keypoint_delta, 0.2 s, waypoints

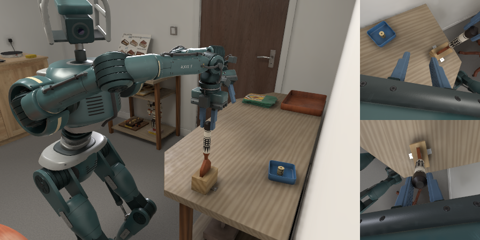R 96 354 763, 0 100 1, 84 0 -54, 26. L 187 320 914, 19 77 -61, -95 0 -30, 40. Base. Camera 608, 0 40 91, 100 -1 0

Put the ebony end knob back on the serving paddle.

R501501499486499502509500502 L500500499500500501500499501 B500500500
